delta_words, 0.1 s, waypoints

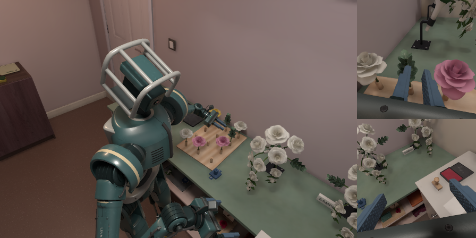R 170 734 418, 81 51 28, 33 0 -94, 110. L 312 985 1189, 81 33 -49, -57 26 -78, 20. Base. Camera 1147, 1 61 79, 100 -2 0

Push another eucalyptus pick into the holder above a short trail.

R right 0 tipaway 0 L left 4 down 29 away 17 tipnear 3 ccw 1 tipleft 5 B500500500
